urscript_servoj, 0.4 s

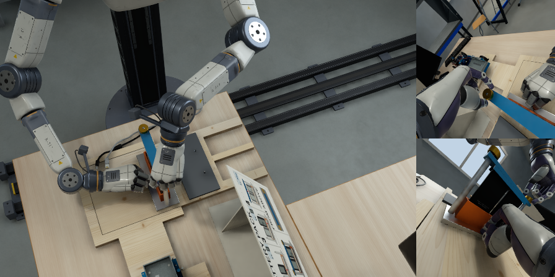R joints 28 38 -45 62 -41 60 71, 541 -171 38, 18 63 -75, 19 73 66, 0, tips 21 44 80, 17 47 124, 6 44 74, -10 40 66, -23 39 60. L joints 65 -1 -67 67 41 -66 28, 628 -140 193, 0 0 -100, -82 57 0, 6, tips -1 -31 124, 31 -59 125, 6 -45 70, -10 -42 62, -22 -41 56. Torso joints 733. Camera 1143 -249 1340, -45 20 -87, 37 93 2
servoj([0.4926, 0.6598, -0.7837, 1.0746, -0.7114, 1.0496, 1.2413]) # right
rq_move(255) # right
set_thumb([0.021, 0.044, 0.080]) # right
set_index([0.017, 0.047, 0.124]) # right
set_middle([0.006, 0.044, 0.074]) # right
set_ring([-0.010, 0.040, 0.066]) # right
set_little([-0.023, 0.039, 0.060]) # right
servoj([1.1301, -0.0238, -1.1722, 1.1628, 0.7179, -1.1517, 0.4817]) # left
rq_move(239) # left
set_thumb([-0.001, -0.031, 0.124]) # left
set_index([0.031, -0.059, 0.125]) # left
set_middle([0.006, -0.045, 0.070]) # left
set_ring([-0.010, -0.042, 0.062]) # left
set_little([-0.022, -0.041, 0.056]) # left
set_torso([0.733])

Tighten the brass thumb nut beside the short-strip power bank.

servoj([0.4944, 0.6472, -0.7914, 1.0430, -0.7219, 1.0541, 1.2298]) # right
set_thumb([0.021, 0.045, 0.080]) # right
set_index([0.020, 0.033, 0.117]) # right
set_middle([0.006, 0.044, 0.075]) # right
set_ring([-0.010, 0.040, 0.067]) # right
servoj([1.1322, -0.0299, -1.1714, 1.1475, 0.7225, -1.1462, 0.4736]) # left
rq_move(206) # left
set_thumb([0.015, -0.023, 0.124]) # left
set_index([0.015, -0.068, 0.125]) # left
set_middle([0.006, -0.045, 0.069]) # left
set_ring([-0.010, -0.042, 0.061]) # left
set_little([-0.021, -0.041, 0.055]) # left
